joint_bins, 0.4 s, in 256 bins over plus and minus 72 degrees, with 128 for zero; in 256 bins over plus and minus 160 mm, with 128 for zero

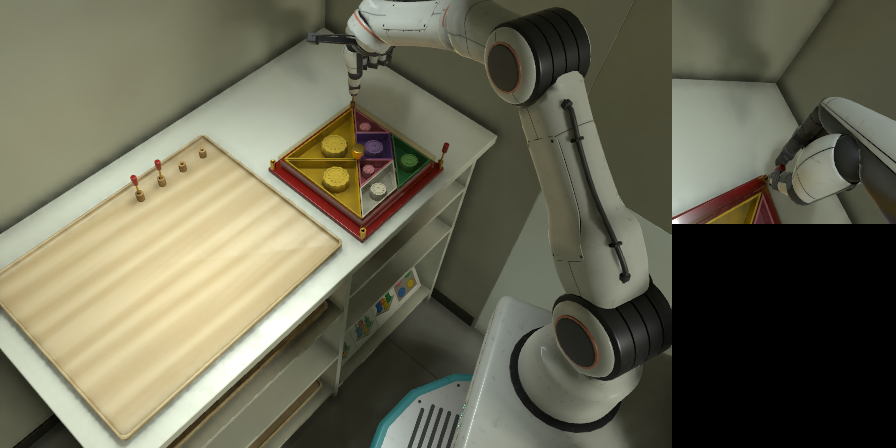R joints 40 43 81 -46 32 52, 614 -526 90, 2 1 -100, 34 -94 0, 0, tips 22 52 177, 23 80 178, 9 64 89, -14 61 80, -31 59 72. Torso joints 530. Base. Camera 277 496 1044, 19 -55 -81, -92 -38 4

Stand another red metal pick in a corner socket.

128 129 128 127 127 130 1 128 128 128 128 128 128 128 128 128 128 128 128 128 128 128 128 128 128 128
